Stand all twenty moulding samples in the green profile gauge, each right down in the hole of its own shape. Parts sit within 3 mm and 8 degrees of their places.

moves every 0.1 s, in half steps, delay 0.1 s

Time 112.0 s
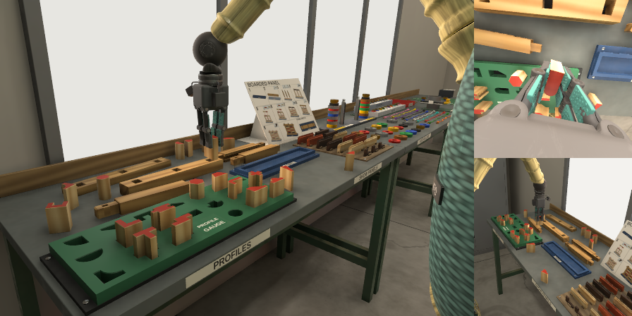C517 R480556461500600500589500545021e564413446

R477502397500576500500
R477504397500576500500
R478506399498578501500e460496374
R478506399498578501500
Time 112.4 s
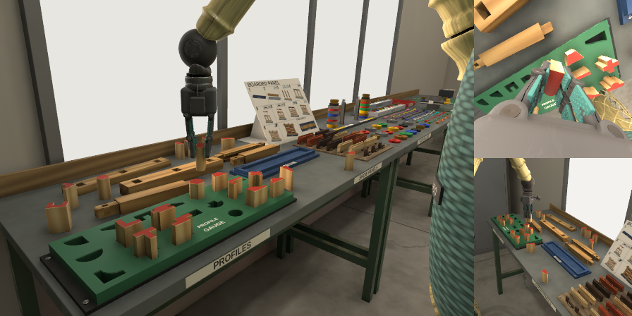C517 R475557438500600500599500487021e554410418

R476506400498574501500
R478508404500562500500e480510403
R480510412500548500500e488508446
R485508436498530501500e495504489
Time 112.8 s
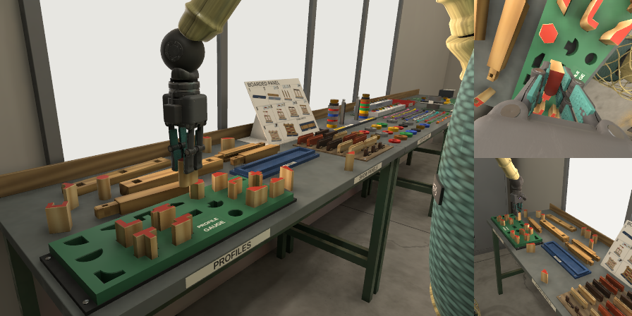C517 R470559416501600501580500440021e549412396

R492504462498512501500e498500514
R496500484e500498518
R499500494
R501500497
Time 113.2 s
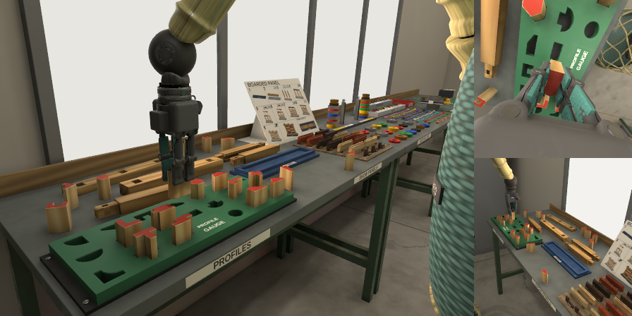C517 R468560409500600500574500432021e549412398

hold
hold
hold
R511504512
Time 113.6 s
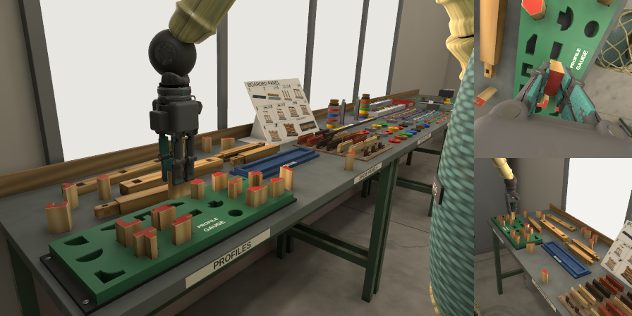C517 R469560408500600500574500432021e549412398

R522514525
R524534530
R520552526
R512556514
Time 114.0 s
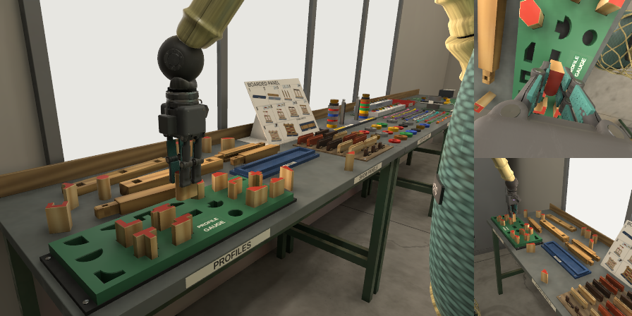C517 R473565414500600500574500432021e546414403

R505548504
R502536499
R501530497
R500526500
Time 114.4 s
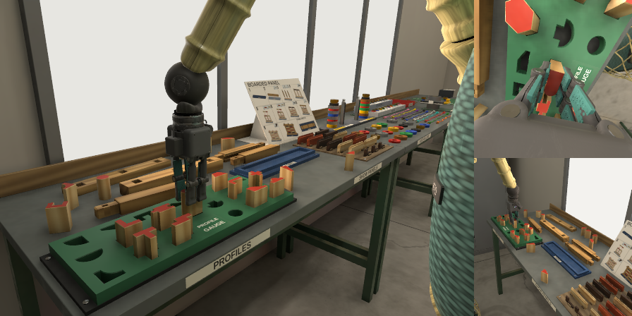C517 R474575415500600500574500432021e541418405

R500524500
R500514500
hold
hold
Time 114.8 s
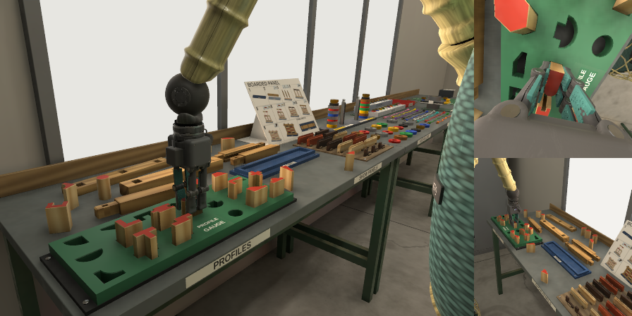C517 R474579415500600500574500432021e539420405

R500502500500500500510
R500500500500500500509
R500498500
R500492500
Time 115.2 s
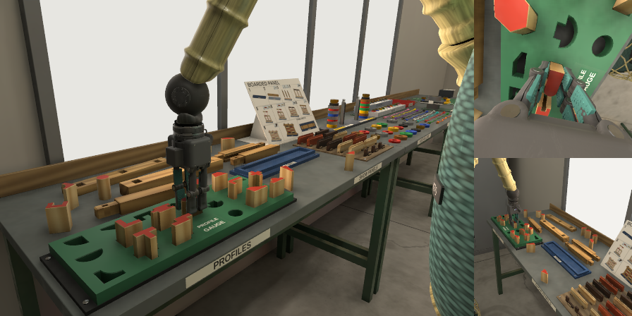C517 R474579415500600500574500432030e539420405

R500476500
R499460503e525480492
R500448518e533474499
R499442538500504500500
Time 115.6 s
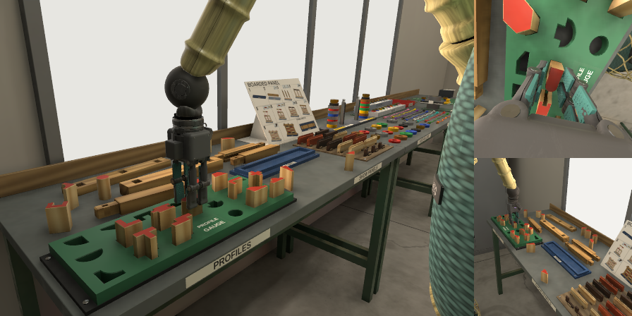C517 R474573415500600500574500432030e544416404

R497456573500512500500
R496476603500522500519
R497490616500530500500
R496492619500534500500
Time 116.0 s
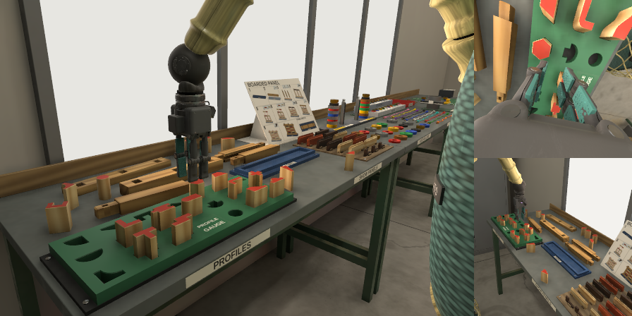C517 R473564433500600500565500424042e548414414

R497492618500538500500e491514540
R496494619500538500500
R495496617502538499500
R496498619503538501500
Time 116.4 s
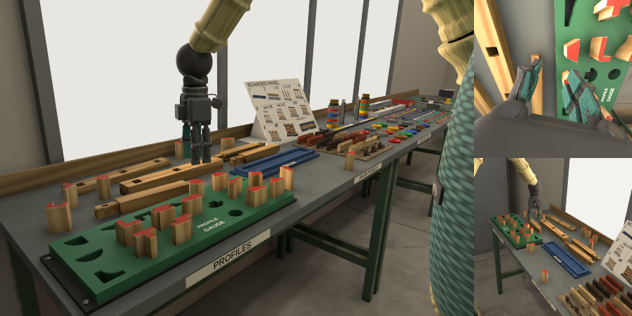C517 R472563460500600499541499409049e546418425

R497500618503538501500
R497502616502538499500
R496504615502538499500
R495504617501538502500e477536543
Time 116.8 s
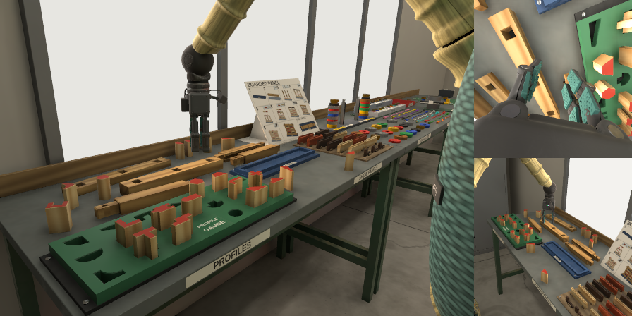C517 R471563486500600499512499401049e542424436

R495504617501538502500e476540546
R497506616502538499500
R497510616502538499500
R495510617503538501500
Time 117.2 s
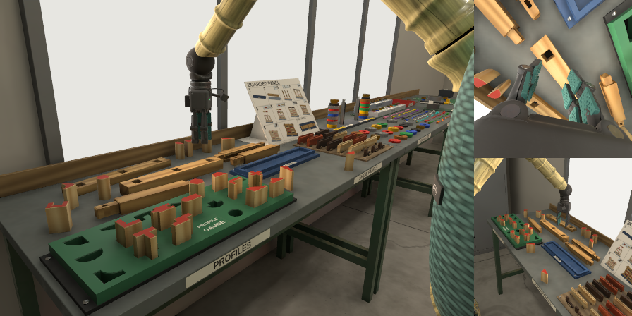C517 R470564513500600499483499401049e537434448

R495508617503538501500
R494508615501536502500
R494512615501534502500
R496512615503532501500e482572561
